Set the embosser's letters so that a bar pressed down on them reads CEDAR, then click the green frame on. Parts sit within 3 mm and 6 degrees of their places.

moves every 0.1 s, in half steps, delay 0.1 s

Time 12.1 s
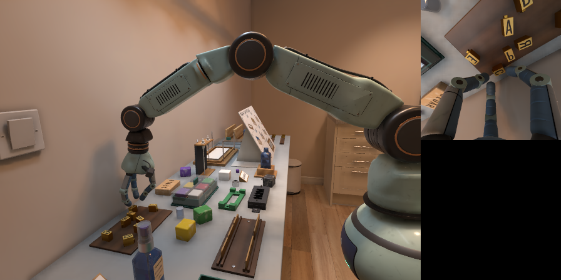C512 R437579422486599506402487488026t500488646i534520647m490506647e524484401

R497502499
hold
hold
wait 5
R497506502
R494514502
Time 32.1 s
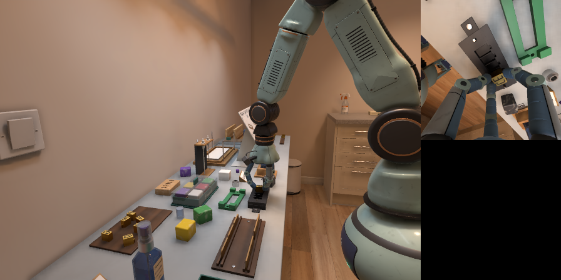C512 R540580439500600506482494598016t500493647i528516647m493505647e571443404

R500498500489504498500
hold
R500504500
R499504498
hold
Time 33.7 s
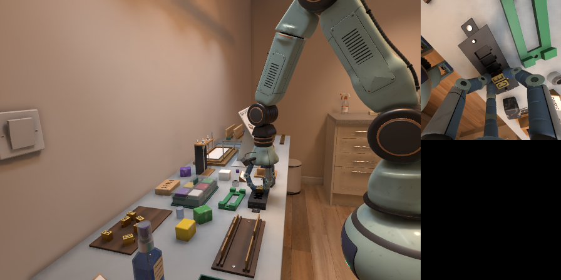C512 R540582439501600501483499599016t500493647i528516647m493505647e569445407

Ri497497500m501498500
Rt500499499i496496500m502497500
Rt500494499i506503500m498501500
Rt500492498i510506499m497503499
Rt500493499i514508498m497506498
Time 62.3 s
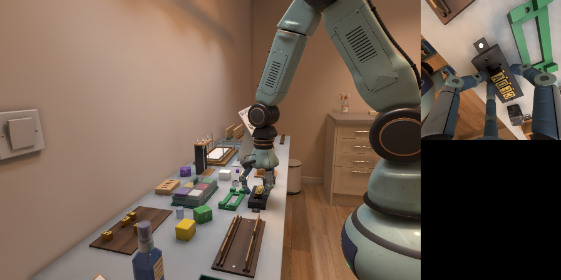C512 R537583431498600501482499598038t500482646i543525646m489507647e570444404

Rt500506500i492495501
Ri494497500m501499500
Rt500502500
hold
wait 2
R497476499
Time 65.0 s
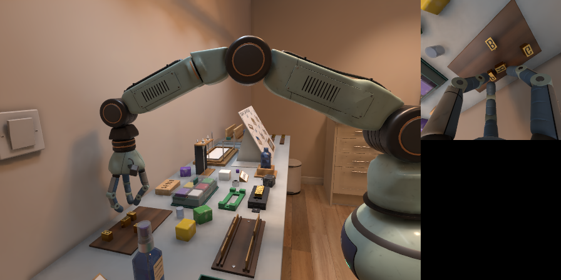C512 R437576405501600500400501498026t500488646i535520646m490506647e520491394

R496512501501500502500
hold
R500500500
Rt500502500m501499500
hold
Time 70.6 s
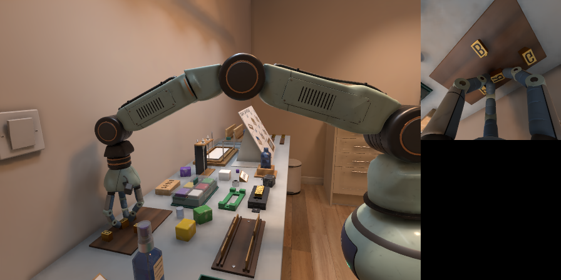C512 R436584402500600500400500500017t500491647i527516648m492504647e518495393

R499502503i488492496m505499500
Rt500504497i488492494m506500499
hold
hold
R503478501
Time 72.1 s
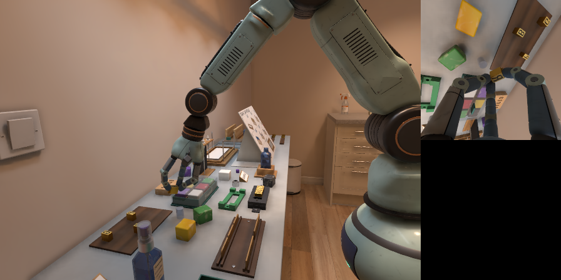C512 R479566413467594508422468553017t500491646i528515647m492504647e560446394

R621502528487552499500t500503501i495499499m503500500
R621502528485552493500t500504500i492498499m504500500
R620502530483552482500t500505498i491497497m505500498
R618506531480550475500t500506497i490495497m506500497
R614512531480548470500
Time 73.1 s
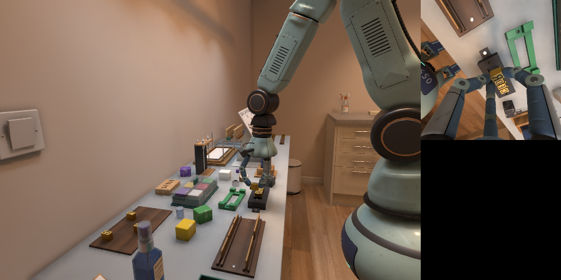C512 R535575427496600500478499597017t500490646i529514647m492503646e576440398

R506516501t500502498i492495496m503500498
Rt500504500i490497497m504502500
hold
hold
hold
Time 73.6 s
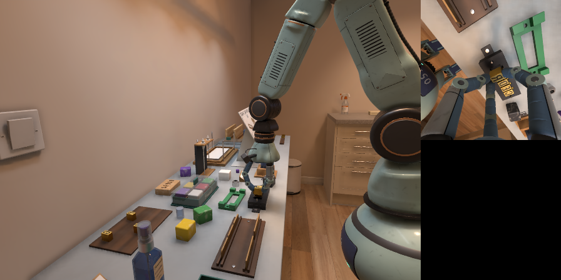C512 R536577427496600500478499597016t500491646i528515646m492504646e574441399

hold
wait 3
R500498500507500495500
R499500498513502491500
R496502498513502491500
R497506499508500494500
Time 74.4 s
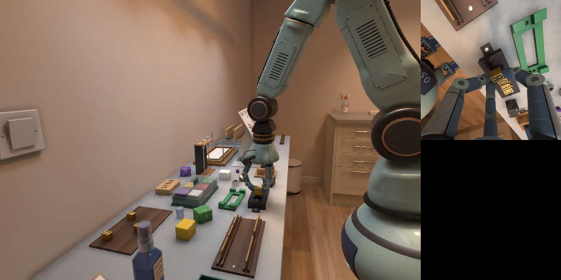C512 R536577427501600507478493597016t500491646i528515646m492504646e573441398

R500512500
R500516500502500499500
R500514500
hold
R500504500
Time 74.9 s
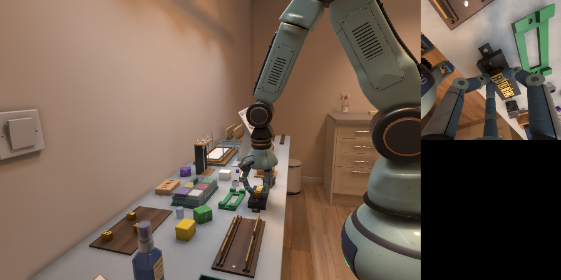C512 R536580427503600509478492597016t500491646i528515646m492504646e570442399

hold
R500502500
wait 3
R500502500
R500504500
R500506500
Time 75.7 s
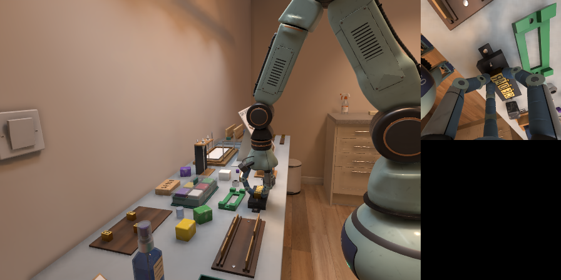C512 R536581427503600509478492597016t500491646i527515646m492504646e569443399

R500508500
R500508500t500502501i498500502m501501501
Rt500503501i497500502m502501501
Rt500504501i495499502m503501501
Rt500504500i493498500m504501499
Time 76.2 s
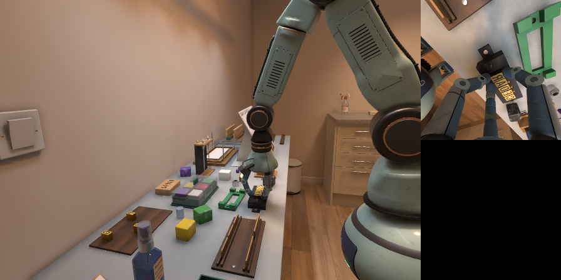C512 R536582427502600509478492597017t500492648i528516648m492504648e569443400

Rt500504498i492497498m505500497
Rt500503496i491496496m506500496
hold
hold
hold
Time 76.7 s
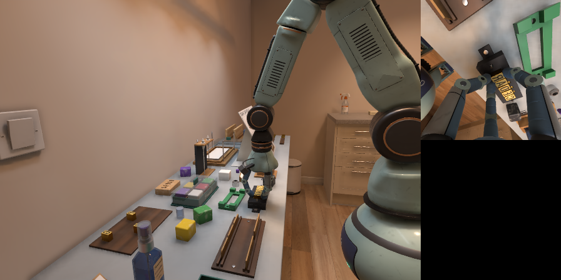C512 R536582427502600509478492597016t500492646i527516647m493504647e568443400

Rt500494500i507504500m498501500
Rt500491500i511507500m496502500
Rt500489500i515508500m495503500
Rt500498501i513508500
Rt500504500i506503500m500500501
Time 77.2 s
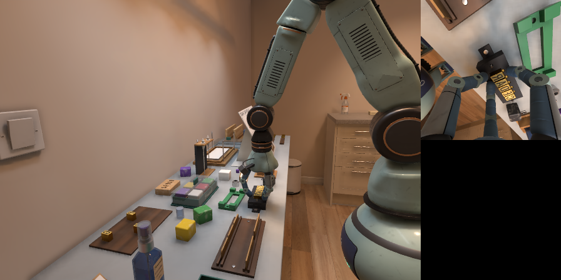C512 R536582427502600509478492597034t500483646i539523647m489506646e568443400

Ri496497500m502499500
Rt500506500i492495500
Rt500502500
Ri496497499
Rt500499500
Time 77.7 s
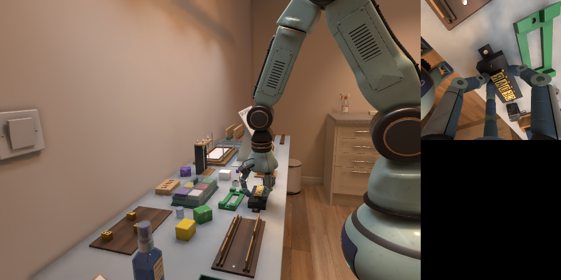C512 R536582427503600509478492597026t500489646i535520647m490506647e568443400

Ri498498499
hold
R498496501i499500500
R497478502499498498500
R491462504497490499500
R475468510494466499500
R461482517493440497500i501500500
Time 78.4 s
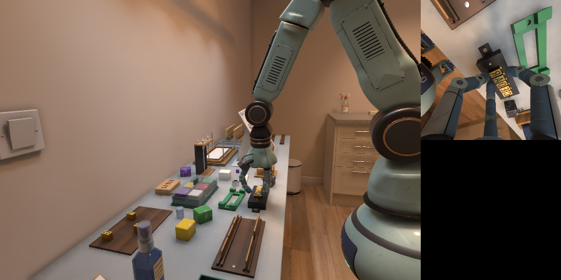C512 R534577428502600508471493596025t500488646i534520646m490506647e572441398

R453494520492428496500
R451500521492422498500
R458508519491426501500
R462512516493434500500
R472520512496450501500
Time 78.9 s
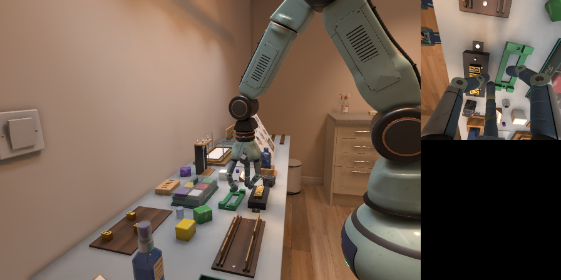C512 R522576433501600502418500557025t500488646i534520646m490506647e565446403

R483526507496468501500
R492518503498484501500
hold
R500500500
hold
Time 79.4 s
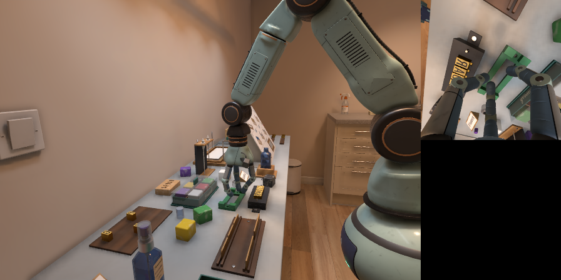C512 R519580434500600501408500539025t500488646i534520646m490506647e561448405

Rt500511496i509506500m490506500
Rt500517491i524514500m486508500
Ri523513500m477513505
Ri518510499m472516505
Ri513508499m472517502
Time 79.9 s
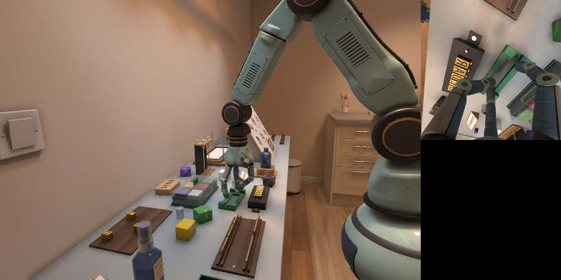C512 R519580434500600501408500539050t500504638i556532647m472516650e561448405

Ri511506499m471517498
Ri510506499m471517494
Rt500502498i509505498m477513495
Rt500503496i509505498m483510495
Ri506504498m490506496
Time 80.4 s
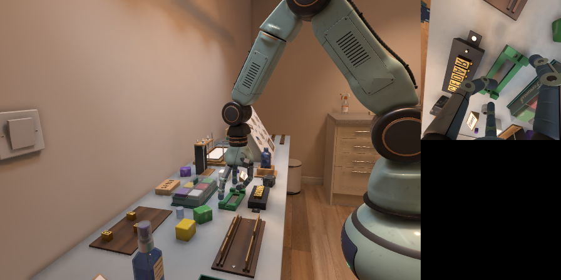C512 R519580434500600501408500539097t500507636i572542645m431540647e561448405

Rt500499500
Rt500497503
hold
Rt500499502m499500500
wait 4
R499516498
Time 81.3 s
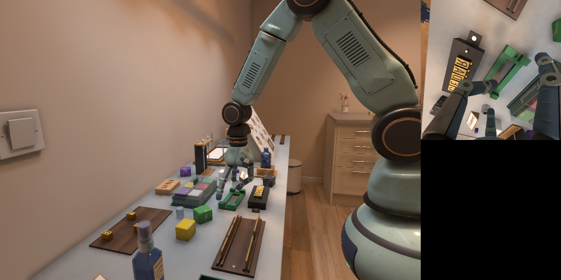C512 R519580434500600501408500539106t500506638i577545644m423544643e561448405

R499530496498500501500
R501534497
R500528500
R500516500
R500506500
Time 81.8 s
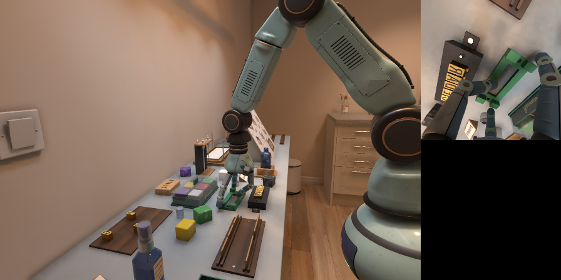C512 R519587434500600500408500539106t500506638i577545644m423544644e557452408

hold
hold
Ri494496503m505497503
Ri491495503m510495503
hold
Ri493496501m508496501
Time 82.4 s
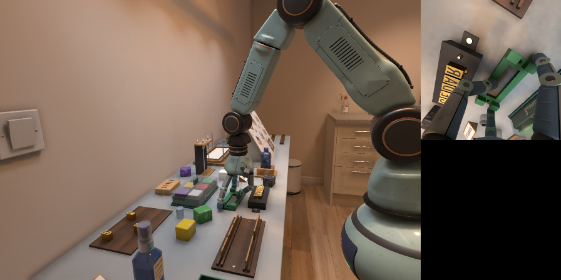C512 R519588434500600500408500539098t500506638i572541646m428541646e557452408

Ri489495502m511496502
Ri486495503m514495503
Ri483496504m517496504
Ri480498505m519497505
Ri477499506m522498506
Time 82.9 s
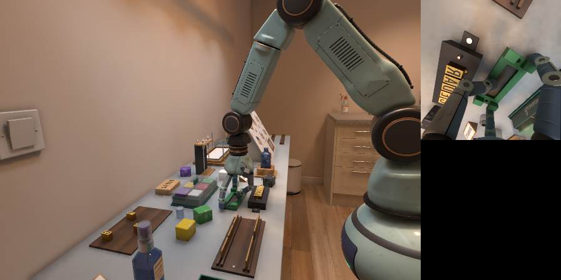C512 R519588434500600500408500539094t500506638i571538645m429538645e557452408

hold
hold
hold
R500486500
R500470500
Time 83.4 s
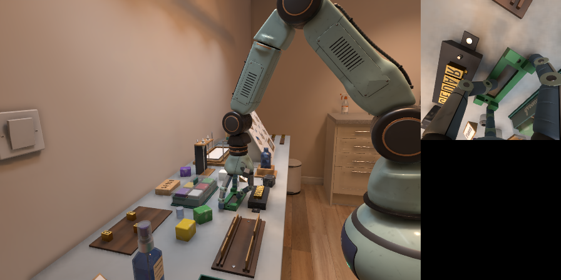C512 R519587434500600500408500539095t500506638i570540646m429539646e558451408

R507454500
R517444500500498500500
R547452502499494498500
R576468501499492498500
R583488501499492498500
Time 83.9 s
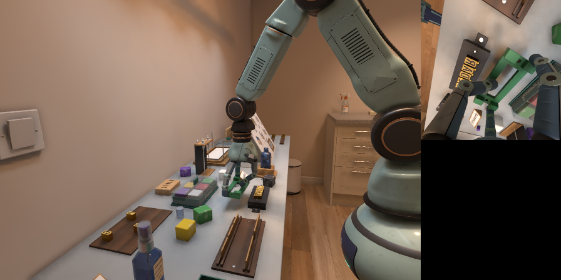C512 R526575434500600500407500536095t500506638i570540646m429539646e570443402

R575502500499494498500
R552514501501496497500
R530518501502498499500
R513514501
R503504501
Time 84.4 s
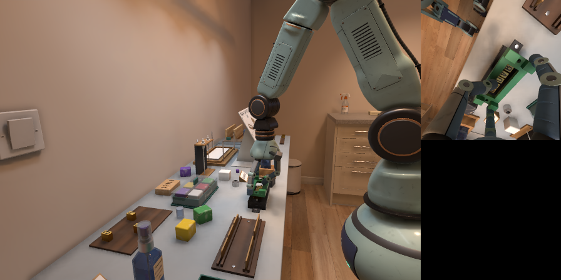C512 R541577434501600500405501532095t500506638i570540646m429539646e574442402

hold
hold
R500500500
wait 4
R498502501499500498500
R497502502
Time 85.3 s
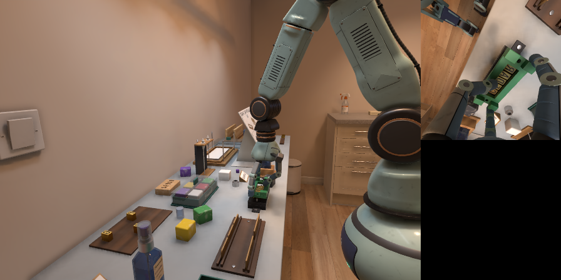C512 R541578434501600500405501532095t500506638i570540646m429539646e573442403

R498504504
R498504504
R498504501
R500504500
R502504499
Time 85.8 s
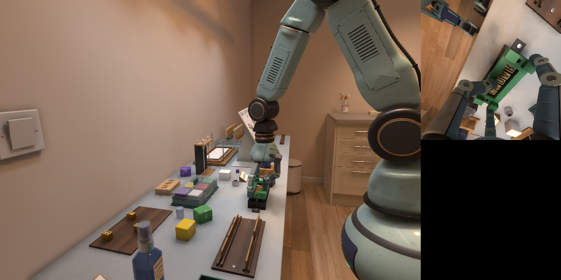C512 R540579435502600499405502532095t500506638i570540646m429539646e572443404

R500504500
hold
hold
hold
hold
R500502500
